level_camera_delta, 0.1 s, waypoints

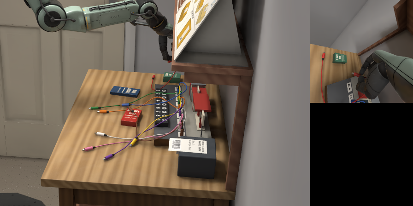R 114 729 1892, 18 97 -15, 73 -3 69, 0, tips 22 41 129, 26 64 132, 8 54 76, -14 52 67. Camera 866, 2 44 90, 100 -5 0

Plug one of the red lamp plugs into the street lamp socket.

R511504488490479481501t501508497i501492495m500499501r500500500
